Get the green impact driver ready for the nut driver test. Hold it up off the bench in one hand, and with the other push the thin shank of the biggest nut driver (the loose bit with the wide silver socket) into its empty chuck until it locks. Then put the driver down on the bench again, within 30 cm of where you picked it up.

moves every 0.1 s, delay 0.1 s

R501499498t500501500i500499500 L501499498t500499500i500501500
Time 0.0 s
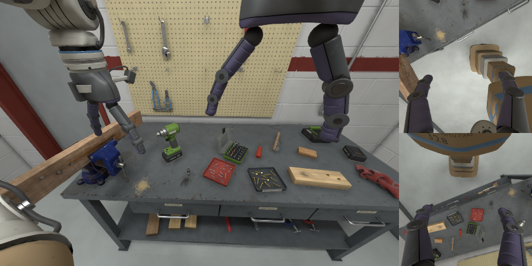C533 R525520288500600500411500545126t500426646i500574647e553480228 L456545312500600500589500455126t500575646i500426647e411479276

R500501499501499501500t500512500i500488500 L498501498500498499500t500488500i500512500
R499504500503496501500 L495503497499496498500
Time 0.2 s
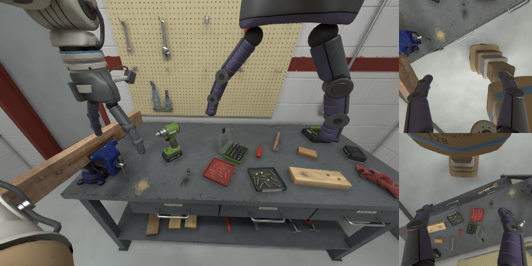C533 R525520288500600500411500545126t500426646i500573647e553480229 L456546312500600500589500455126t500574646i500427647e411479276

R498510502506492503500t500511499i500489499 L489509497498491497500t500489500i500511500
R497516505508488505500t500507499i500490499 L483515496497486495500t500493500i500511500
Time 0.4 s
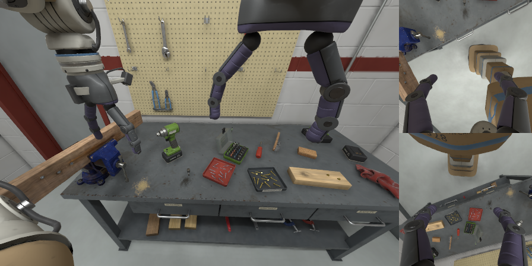C533 R524521288499600503409498542109t500437646i500563647e553480228 L454547311502600499591498459110t500564646i500437647e409481276

R497522507511483506500t500506500i500489500 L478520495496481492500t500494500i500511500e464525498
R496525509513481507500t500506500i500488500 L474524496495478491500t500495500i500511500e463527491
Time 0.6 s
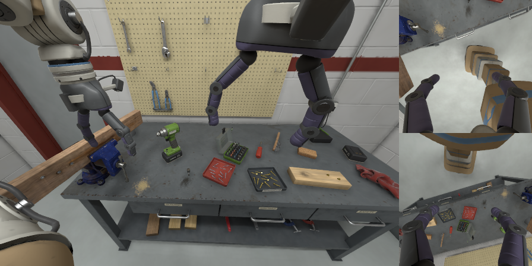C533 R523526290494599509405491531100t500441646i500557646e555478225 L450551311507600497595492471101t500560647i500442647e402485277

R496526510513480508500t500506500i500488500 L474528496495476491500t500494500i500511500e464531489
R498526512514480508500t500507500i500488500e514496494 L477530498495476491500t500493500i500511500e468532489
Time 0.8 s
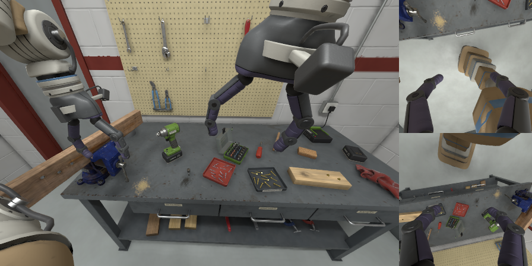C533 R522532293486598517403484515089t500444646i500550647e557476221 L444557310516599495598484489091t500556646i500449647e394491275

R500526513514480507500t500507500i500488500e519498500 L480531500495477492500t500493500i500511500e473530488
R501526513514480507500t500508500i500488500e522500506 L484532502495477492500t500492500i500511500e478527487
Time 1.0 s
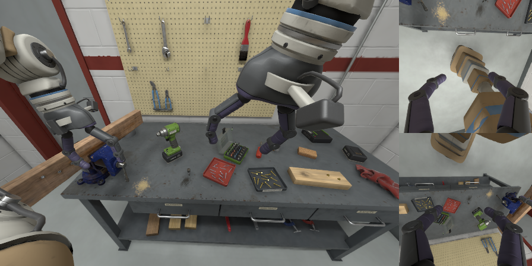C533 R522536296480595522402479503081t500447646i500545647e560475220 L440562310522597494598478503083t500553646i500454647e387498273

R501525514514481507500t500508500i500488500e524504513 L487532504495477492500t500492500i500512500e481527489
R502525515514481507500t500508500i500488500e528508518 L491533506495478492500t500492500i500512500e483530493
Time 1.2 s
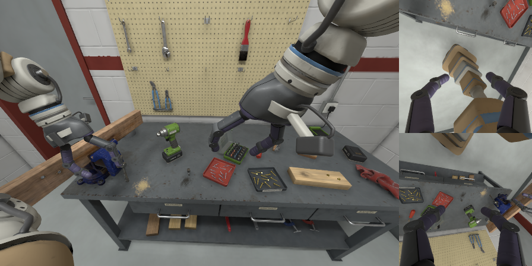C533 R521544300469590529406473481067t500453646i500537647e565475221 L436572311532595495592470525069t500547646i500461647e382505270

R502526516514480507500t500508500i500494500e531514524 L496534509495477492500t500492500i500512500
R502526517514479507500t500511500i500495500e534520529 L501533511495477491500t500491500i500513500
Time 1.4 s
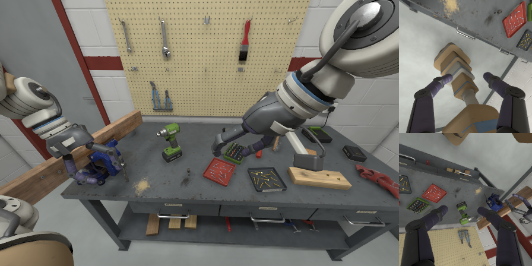C533 R521549304459585533411471465055t500458646i500530647e571476225 L435579313539592497584465541057t500542646i500468647e378512268

R503525518514480508500t500512500i500496500e535525531 L505532513495477491500t500489500i500506500
R503525518514480508500t500512500e535532532 L509531515495476491500t500488500i500506500
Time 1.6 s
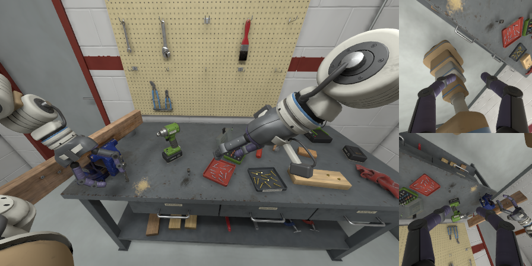C533 R521555308449579534420471448047t500464646i500528647e578481230 L435587317546589501573462557045t500537647i500475647e375517268

R503524518514480507500t500503499i500492498e533538532 L513528516495476492500t500487500
R503525518514479507500t500511497i500480494e530544532 L516526516495476491500t500498499i500504499
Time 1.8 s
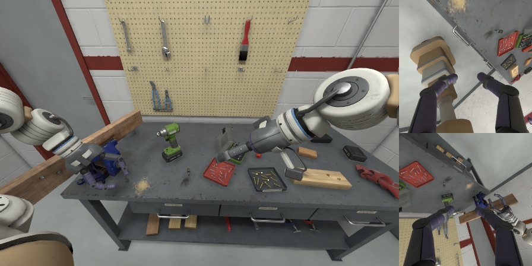C533 R521559311442574533427471438039t500470646i500526647e586487237 L437592319550586504563460567038t500531647i500477647e374522269

R502524519514479507500t500504499i500495499e525548531 L519525517495477491500t500492497i500514495
R500524519514480507500t500510498i500491497e519552529 L520524518495476491500t500497499i500502499
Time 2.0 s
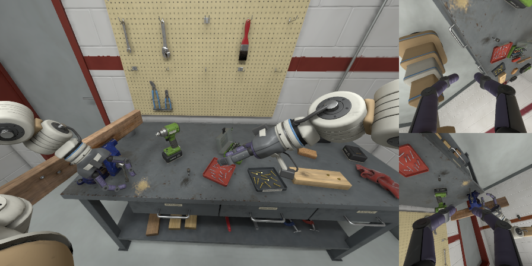C533 R522566316431566530443476421024t500475644i500516644e593496244 L441599325556582511543460581029t500526646i500480647e373525270

R499523519514481508500t500497502i500511503e511554526 L522522519496476491500t500491498i500509497
R497523518514481508500e500553525 L524521519496476490500t500488497i500513495
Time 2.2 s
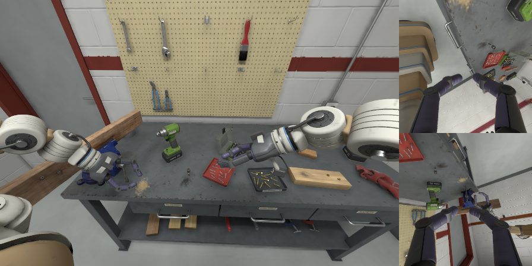C533 R521572321423559525457482412019t500479644i500514644e597508250 L446605329558579518525461589020t500522645i500486645e373529274

R494521515512482507500t500495502e489548522 L525521519495475490500t500486496i500517493
R492516511510485505500e486542518 L525520519495475490500t500503502i500491503
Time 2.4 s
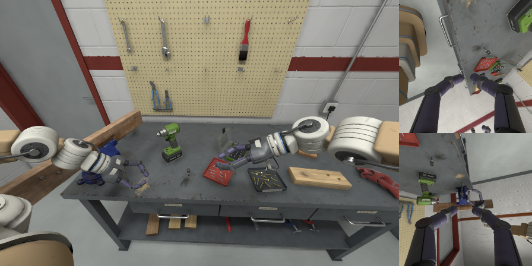C533 R520577325417552519471489405030t500475646i500522646e597519255 L451610334560575526505464593005t500515643i500493642e373532278

R492512506508489504500e486533513 L526519519495475490500
R494507502506493503500 L527518519495475490500
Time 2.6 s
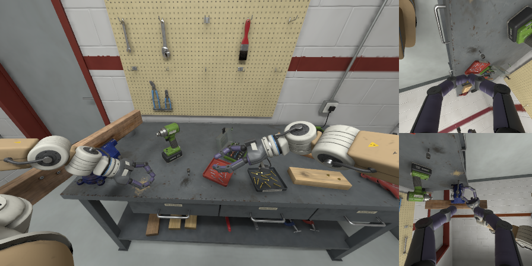C533 R518579327414549514480493402033t500475646i500524646e595528259 L455613337561573532490467594000t500512643i500496641e375536283

R497503500503496501500 L527518519495476491500
R499499499501499501500 L527517519495476491500i500497501
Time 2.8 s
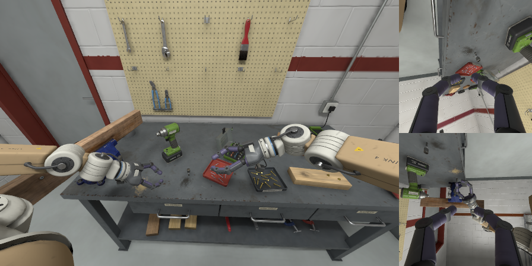C533 R517582328412547511487497401033t500475646i500524646e592533261 L463619343558569542466474590021t500520646i500482646e377541289

L527517519495476490500
L526517520495477491500
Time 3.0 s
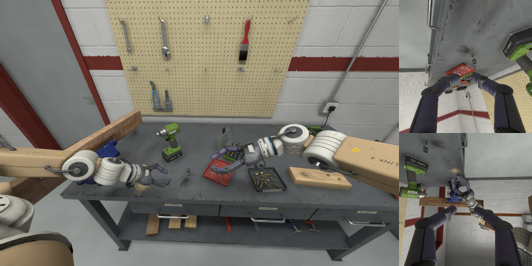C533 R517582328412546510487498401033t500475646i500524646e592534261 L468623348555567549449481584023t500520646i500481646e381547296

L525518520495478491500
L524519521496478491500
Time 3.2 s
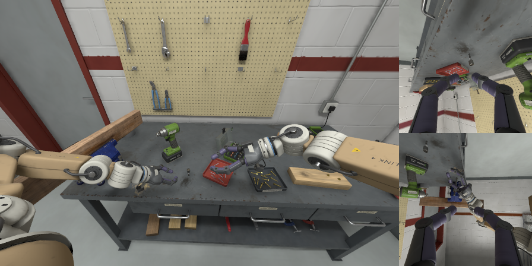C533 R516582328412546510487498401033t500475646i500524646e592534261 L474627353551566556434488574023t500520646i500480647e386554302

L521520520497482493500
L518518518497487495500
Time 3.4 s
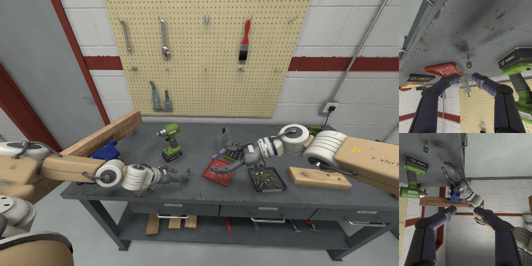C533 R516582328412546510487498401033t500475646i500524646e592534261 L478632358546564561423495563023t500520646i500480647e392561306

L514515515498491497500
L509510509499495499500
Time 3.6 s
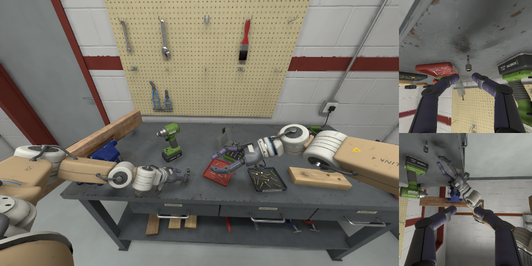C533 R516582328412546510487498401033t500475646i500524646e591534261 L482636363543564564417499556023t500520646i500480647e398566309

L505505504
hold
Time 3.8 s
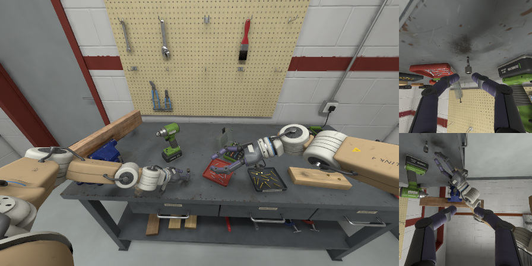C533 R516582328412546510487498401033t500475646i500524646e591533261 L483638365541564564416500554023t500520646i500480647e401568311

hold
hold
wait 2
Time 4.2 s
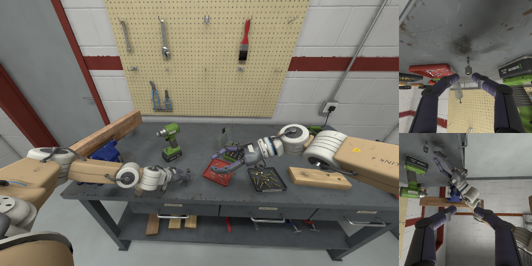C533 R516582328412546510487498401033t500475646i500524646e591533261 L483638365541565564416500554023t500520646i500480647e401569311

hold
R501498497 L500497498
R501497496
L500497498
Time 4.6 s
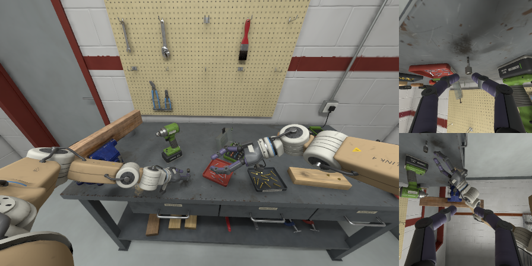C533 R516581328412546510487498401033t500475646i500524646e592533261 L483638365541564564416500554023t500520646i500480647e401569311

hold
hold
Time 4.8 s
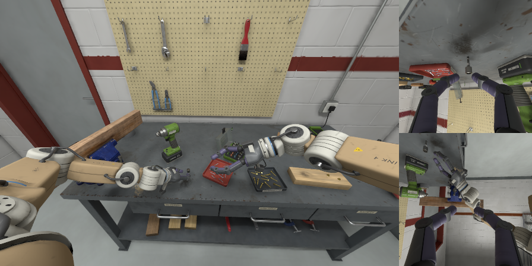C533 R516581327412546510487498401033t500475646i500524646e592533261 L483638365541564564416500554023t500520646i500480647e401569311

hold
L501501501
L502505503
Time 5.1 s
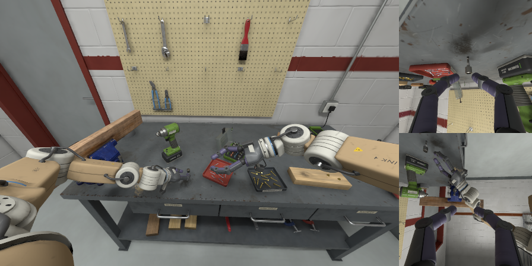C533 R516581327412546510487498401033t500475646i500524646e592533261 L483638365541564564416500554023t500520646i500480647e401569311

L504510507501500499500
L505514511e513508505
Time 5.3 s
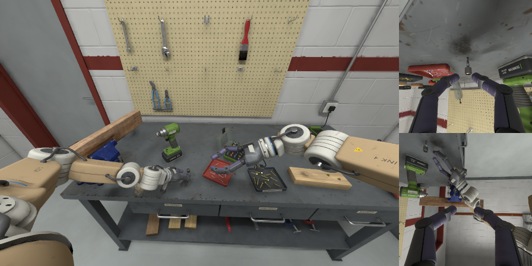C533 R516581327412546510487498401033t500475646i500524646e592533261 L484639365541564564416500554023t500520646i500480647e402569311

L506516512
L506515512
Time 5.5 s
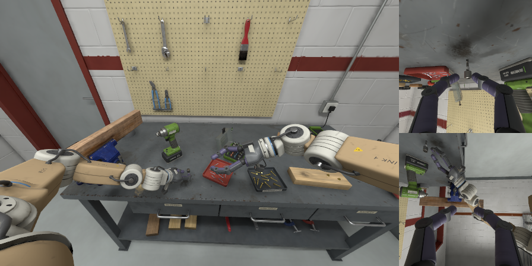C533 R516581327412546510487498401033t500475646i500524646e592533261 L485643368542564565416500554023t500520646i500480647e404571312

L505513509
L504509506
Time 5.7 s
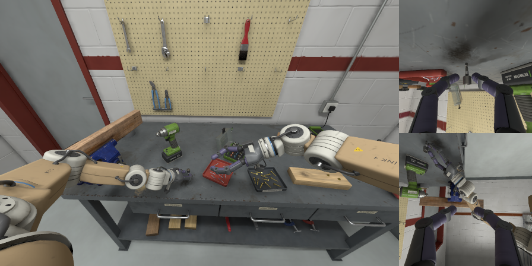C533 R516581327412546510487498401033t500475646i500524646e592533261 L486646371542564565416500554023t500520646i500480647e408573313

L503505503
L502502501
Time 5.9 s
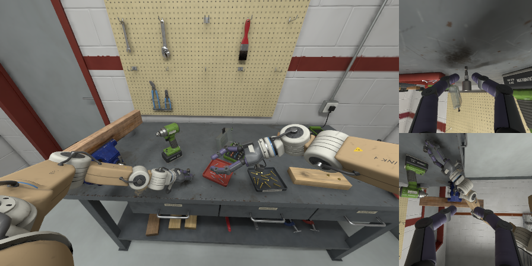C533 R516581327412546510487498401033t500475646i500524646e592533261 L487649373542564565416500554023t500520646i500480647e409575313

L501500500
hold
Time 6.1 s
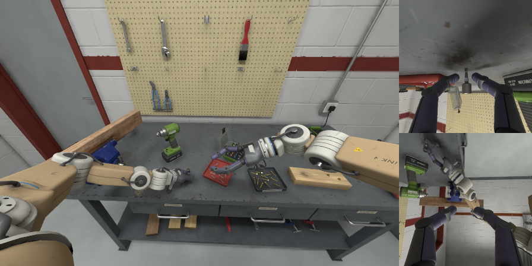C533 R516581327412546510487498401033t500475646i500524646e592533261 L487650374542564565416500554023t500520646i500480647e410576313

hold
Lt500496500i500505500
hold
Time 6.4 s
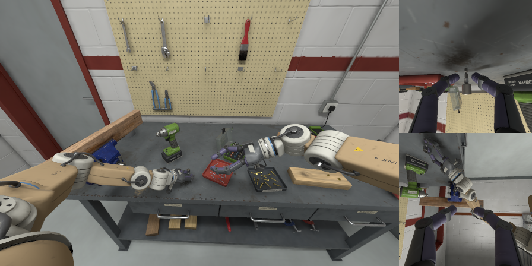C533 R516581327412546510487498401033t500475646i500524646e592533261 L487650374542564565416500554023t500520646i500480647e410576313

Lt500496500i500505500
Lt500496500i500505500
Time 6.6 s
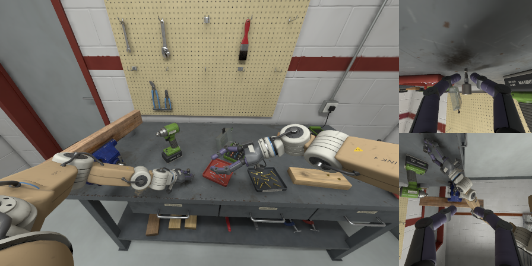C533 R516581327412546510487498401033t500475646i500524646e592533261 L487650374542564565416500554016t500517646i500484647e410576313

Lt500496500i500505500
Lt500496500i500505500
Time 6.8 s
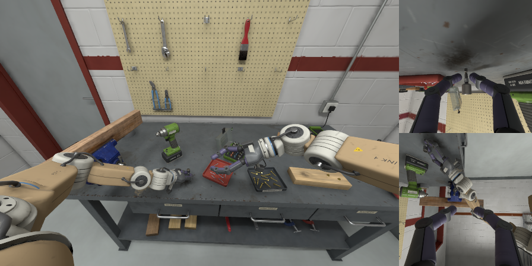C533 R516581327412546510487498401033t500475646i500524646e592533261 L487650374542564565416500554012t500515646i500486647e410576313

Lt500496500i500505500
Lt500496500i500505500
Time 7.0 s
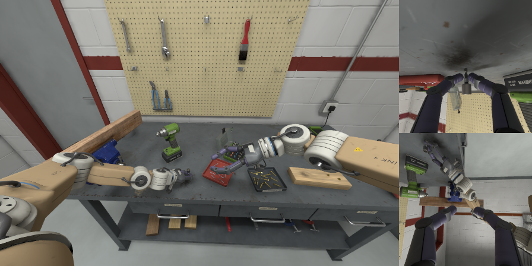C533 R516581327412546510487498401033t500475646i500524646e592533261 L487650374542564565416500554007t500512646i500489647e410576313

Lt500496500i500506500
Lt500498499i500504498
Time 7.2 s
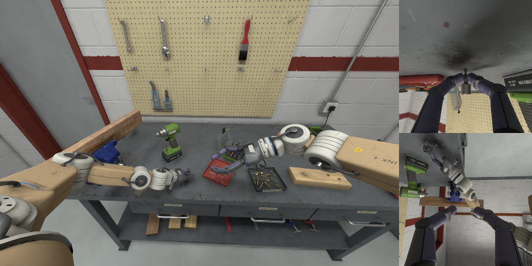C533 R516581327412546510487498401033t500475646i500524646e592533261 L487650374542564565416500554004t500511646i500490647e410576313

Lt500495497i500510495
Lt500491495i500515491
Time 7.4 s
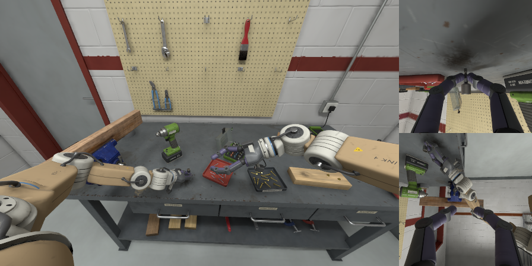C533 R516581327412546510487498401033t500475646i500524646e592533261 L487650374542564565416500554003t500511646i500491647e410576313

Lt500489495i500516492
hold
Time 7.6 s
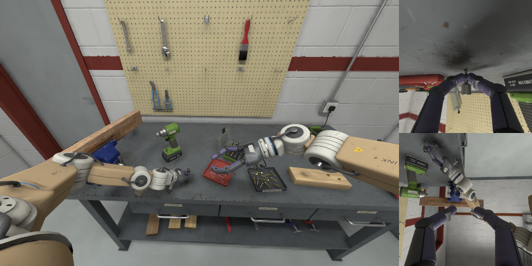C533 R516581327412546510487498401033t500475646i500524646e592533261 L487650374542564565416500554001t500510645i500493646e410576313

hold
L501493496
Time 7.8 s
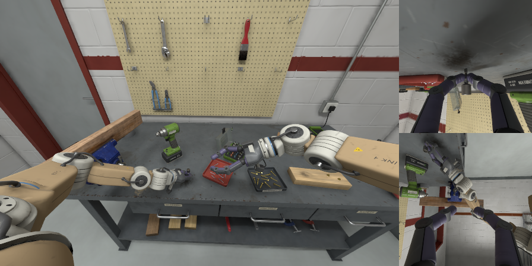C533 R516581327412546510487498401033t500475646i500524646e592533261 L487650374542564565416500554001t500510645i500493646e410576313

L501487494500501501500
L502479489499505502500
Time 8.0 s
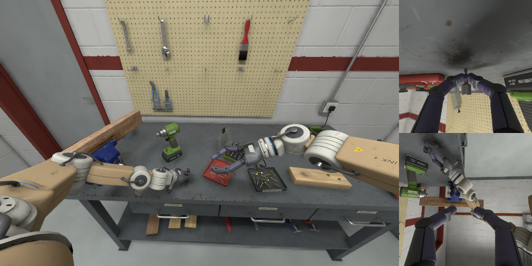C533 R516581327412546510487498401033t500475646i500524646e592533261 L487649373542564565416500554001t500510645i500493646e410575313

L503471485498509504500
L504465481497512506500
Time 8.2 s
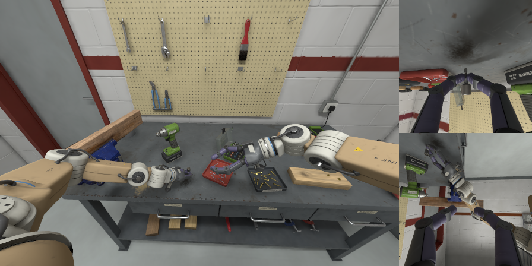C533 R516581327412546510487498401033t500475646i500524646e592533261 L488644370543565562419499558001t500510645i500493646e408573313

L505460478496516508500
L505460477496519509500
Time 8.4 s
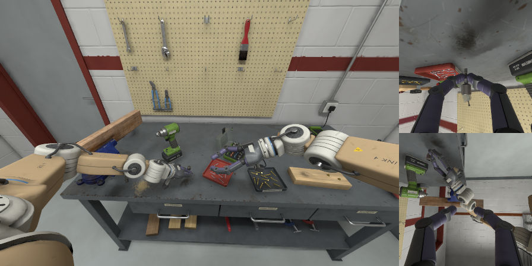C533 R516581327412546510487498401033t500475646i500524646e592533261 L489636366546569556425496566001t500510645i500493646e405568314

L505460476495520509500
L506461475495520510500
